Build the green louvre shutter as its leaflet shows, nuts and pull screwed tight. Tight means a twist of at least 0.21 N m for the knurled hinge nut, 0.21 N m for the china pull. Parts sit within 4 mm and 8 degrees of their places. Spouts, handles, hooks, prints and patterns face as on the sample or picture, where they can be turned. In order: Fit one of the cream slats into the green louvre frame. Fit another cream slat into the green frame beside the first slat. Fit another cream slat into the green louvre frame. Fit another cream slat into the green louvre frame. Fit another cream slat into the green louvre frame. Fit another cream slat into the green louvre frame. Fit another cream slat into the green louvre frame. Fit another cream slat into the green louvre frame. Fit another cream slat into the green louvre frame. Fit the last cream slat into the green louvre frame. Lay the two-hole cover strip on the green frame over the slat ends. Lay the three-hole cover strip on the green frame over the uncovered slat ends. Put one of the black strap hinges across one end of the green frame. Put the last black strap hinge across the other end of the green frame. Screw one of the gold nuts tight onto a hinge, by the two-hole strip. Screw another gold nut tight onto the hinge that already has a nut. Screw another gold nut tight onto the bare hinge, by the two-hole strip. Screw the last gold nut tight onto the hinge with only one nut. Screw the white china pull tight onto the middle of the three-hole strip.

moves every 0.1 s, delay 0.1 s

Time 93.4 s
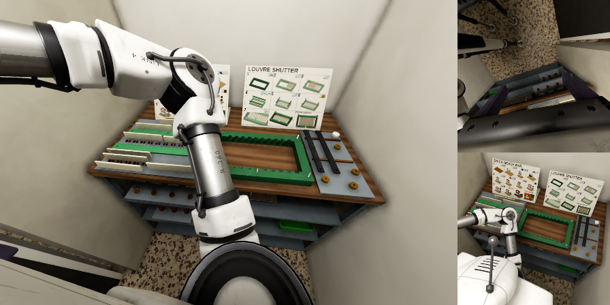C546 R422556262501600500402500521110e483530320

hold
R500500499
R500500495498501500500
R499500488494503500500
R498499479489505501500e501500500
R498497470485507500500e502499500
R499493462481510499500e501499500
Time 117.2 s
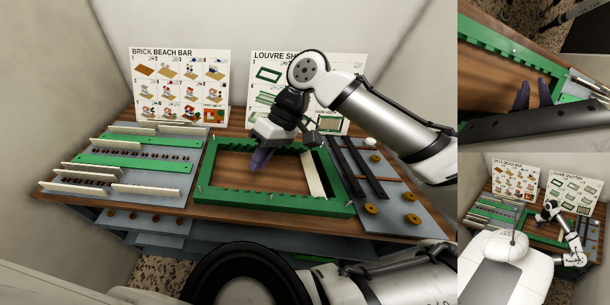C546 R514581312470592477426462445018e592555259

R436500492508475492500e472470558
R436501492509475493500e465480567
R435500493510474494500e457488573
R434501494511474496500e447495576
R434500494511475496500e439490567
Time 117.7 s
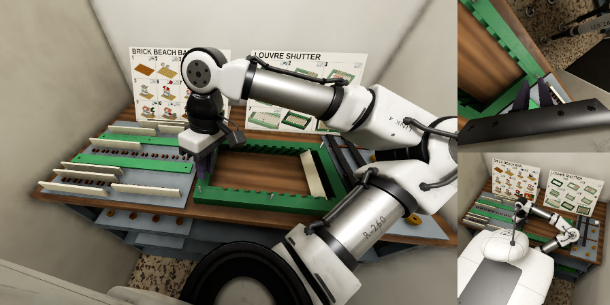C546 R483582307492598483455482413018e576543291

R434500493511476497500e431493561
R435500493510478498500e427498554
R439500494507484499500e430502544
R448500495505490500500
R462500496503495500500
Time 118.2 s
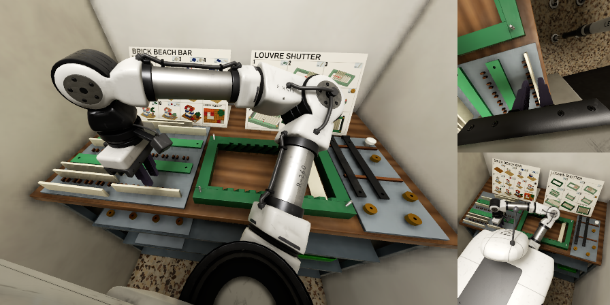C546 R449582303501600499490499401018e536540322

R477500498e474501510
R489500500500500501500e487507508
hold
hold
hold
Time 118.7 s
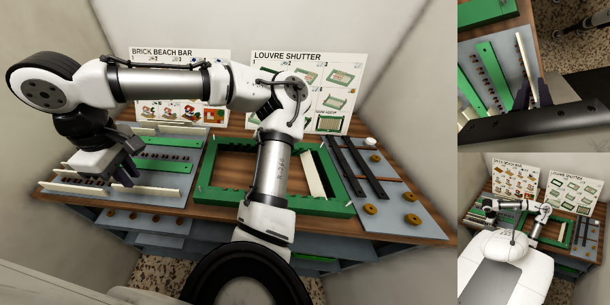C546 R443582303500600500491500400018e529541325

R501506502
R502513505
R504521508
R504526509
R503525507
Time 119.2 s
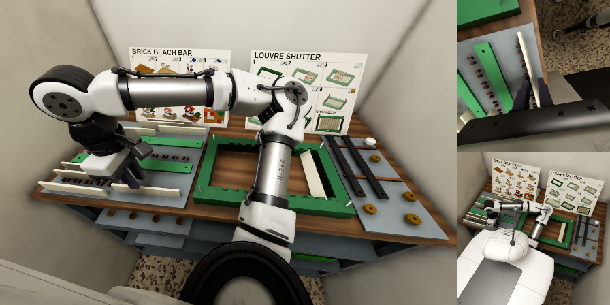C546 R444589305500600500491500400018e531545327

R502520504
R501515501e502504501
R500512500e501502500
R500508500
hold
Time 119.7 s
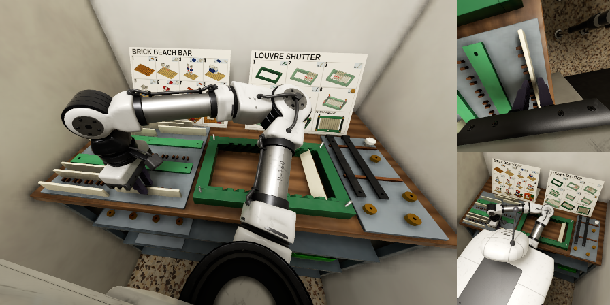C546 R444597306500600500491500400018e532548328

hold
hold
R500500500500500500482
hold
hold
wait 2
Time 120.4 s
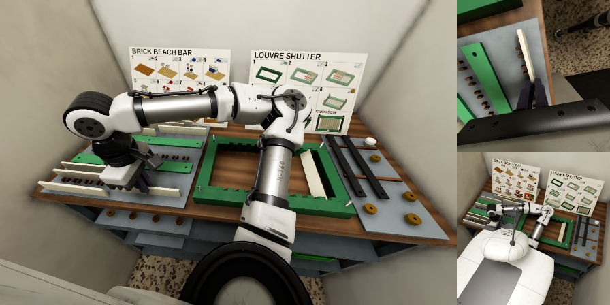C546 R444597306500600500491500400006e532548328

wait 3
R500493500
R500484500
R500472500
R503464500500501500500
R515464501499503500500e513488490
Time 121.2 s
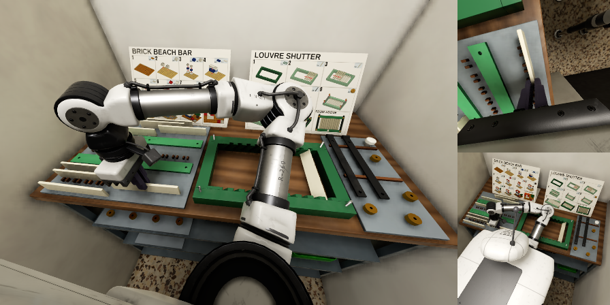C546 R444591306500600500491500400006e532546327

R530471503497506500500e529494486
R548481505494512501500e549507481
R560490505490519502500e562519475
R567496505488524503500e569527467
R568499505487526503500e569529458
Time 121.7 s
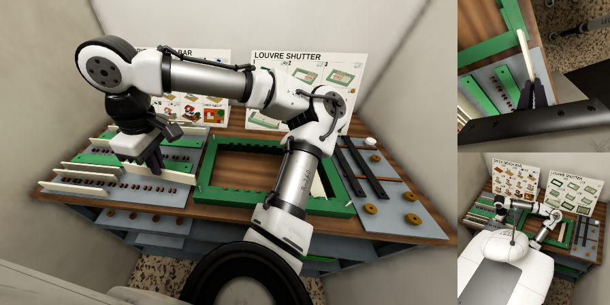C546 R465578308496599491471490405006e557550315

R568500505488527504500e568520442
R567500506488527506500e563517432
R567499506489527507500e554522431
R566500507489527508500e544518427
R566500508490527509500e534517428
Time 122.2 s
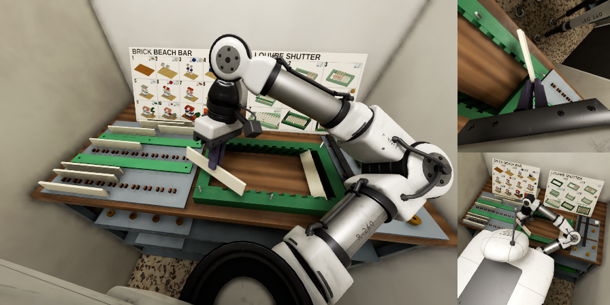C546 R498578311478595476435467432006e586561283

R565499508491527510500e526521433
R565499509493527511500e518526442
R565499510494527511500e512526450
R566499510495527512500e508526454
R565500511496527512500e504521461
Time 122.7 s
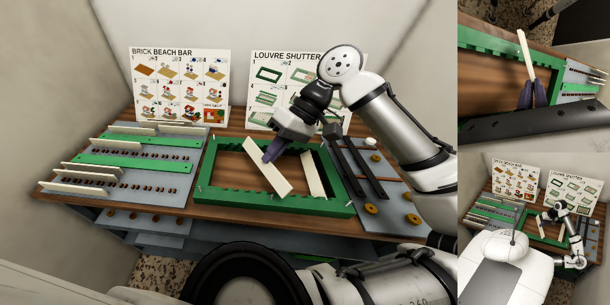C546 R531577316449584481420446473006e596573254

R565504512497526512500e502522466
R563508512498525511500e500522472
R555517510499519509500e499522479
R544524508500512506500e499518488
R526524506500506502500e499508491
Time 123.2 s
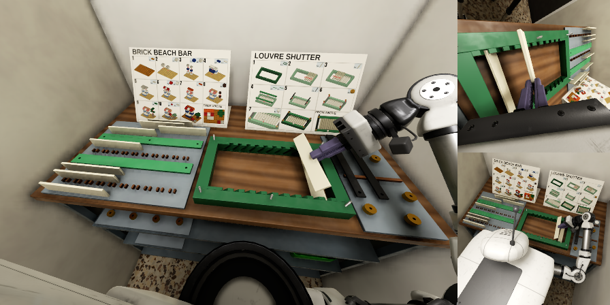C546 R562581322430571502429430507006e596583241

R512519503e499498490
R503511501e500494493
R501504500500500500500e500495497
Re500498499
hold
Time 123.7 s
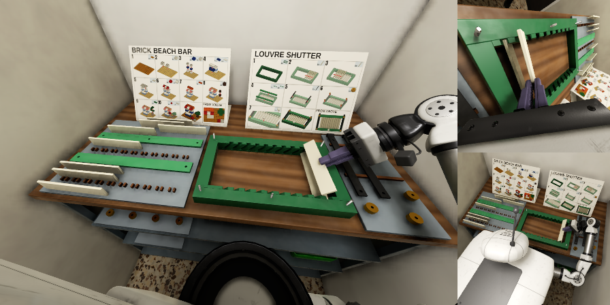C546 R567587323430571504430430510006e596581238

hold
hold
R500505500
R500509501
R501511501
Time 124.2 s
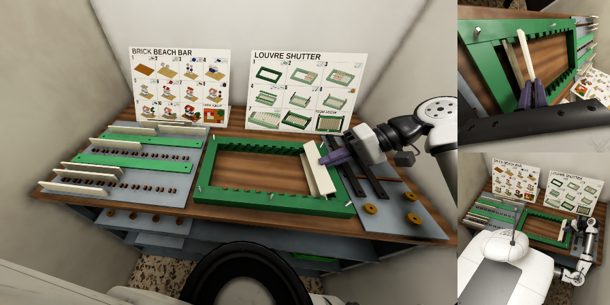C546 R567588323429571504430429510006e596582238

R501509502
R500507502500499499500
R498506503501498499500
R496507501
R494509500501500500500
